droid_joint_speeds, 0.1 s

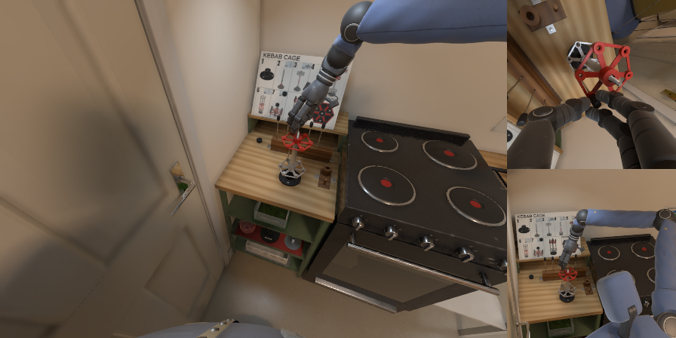R joints 115 32 -115 96 -57 37 20, 794 -58 236, -14 39 -91, -75 56 35, 0, tips 0 -13 176, 15 17 179, -15 0 173. Torso joints 658. Base. Camera 138 7 655, 69 10 -71, 15 -99 0

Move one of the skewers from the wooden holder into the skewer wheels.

[0.00, 0.00, 0.00, 0.01, 0.00, 0.00, 0.01, 0.88, 0.000, -0.007, 0.009, 0.000, 0.019, -0.002, 0.000, 0.075, 0.016, -0.001, 0.000, 0.000, 0.00]
